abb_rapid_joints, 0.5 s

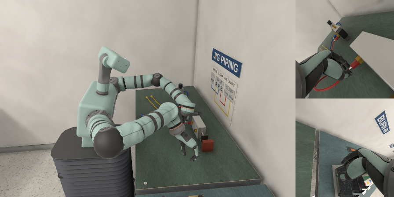R joints 132 99 -109 127 -140 103 -115, 491 -365 214, 0 0 -100, 71 -70 0, 25, tips 13 20 105, 17 58 105, 3 58 105. L joints 110 28 -102 68 -133 123 -72, 592 111 55, -1 0 -100, 1 -100 0, 11, tips 13 -27 104, 18 -50 106, 3 -51 105. Torso joints 142. Base. Camera 318 -950 781, 2 90 -44, 100 -5 -5
T_ROB_R: MoveAbsJ [131.6,99.0,-108.6,126.6,-140.4,103.0,-114.7], vmax, fine, tool0;
T_ROB_R: g_MoveTo 24.8;
T_ROB_R: Set_thumb [12.7,20.5,104.7];
T_ROB_R: Set_index [17.5,58.0,105.0];
T_ROB_R: Set_middle [3.5,57.7,105.1];
T_ROB_L: MoveAbsJ [110.3,27.8,-102.5,68.3,-132.7,123.5,-71.7], vmax, fine, tool0;
T_ROB_L: g_MoveTo 11.0;
T_ROB_L: Set_thumb [12.9,-27.1,104.3];
T_ROB_L: Set_index [18.3,-50.3,105.8];
T_ROB_L: Set_middle [3.4,-51.1,105.0];
Set_torso [142.1];
Set_base [0.0,0.0,0.0];

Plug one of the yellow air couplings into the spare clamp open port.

T_ROB_R: MoveAbsJ [131.6,98.8,-108.6,126.5,-140.3,103.0,-114.7], vmax, fine, tool0;
T_ROB_R: g_MoveTo 24.4;
T_ROB_R: Set_thumb [12.3,20.9,104.3];
T_ROB_R: Set_index [17.6,58.2,104.9];
T_ROB_R: Set_middle [3.5,58.0,105.8];
T_ROB_L: MoveAbsJ [116.4,38.7,-103.2,80.8,-129.9,128.3,-69.6], vmax, fine, tool0;
T_ROB_L: g_MoveTo 25.8;
T_ROB_L: Set_thumb [12.7,-20.3,104.1];
T_ROB_L: Set_index [17.4,-58.6,104.9];
T_ROB_L: Set_middle [3.8,-58.7,104.8];
Set_base [-0.1,0.0,0.0];
